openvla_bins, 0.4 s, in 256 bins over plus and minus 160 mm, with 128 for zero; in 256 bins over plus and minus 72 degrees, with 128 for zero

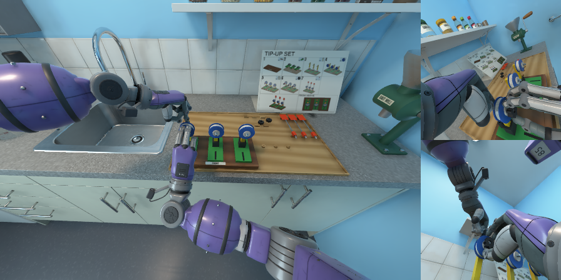R -81 -16 452, 4 -71 70, 20 -68 -71, 31, tips 14 24 124, 24 70 126, 6 70 126, -10 40 62. L -80 -65 473, 33 58 74, -74 65 -18, 0, tips 21 -44 80, 17 -47 124, 6 -44 74, -10 -40 66. Base. Head 2 44. Camera 425, 0 -72 -69

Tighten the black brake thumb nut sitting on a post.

129 128 129 128 128 128 83 128 128 128 128 128 128 128 128 128 128 128 130 128 128 128 128 128 128 0 128 128 128 127 126 128 128 128 128 128 128 128 128 128 128 128 128
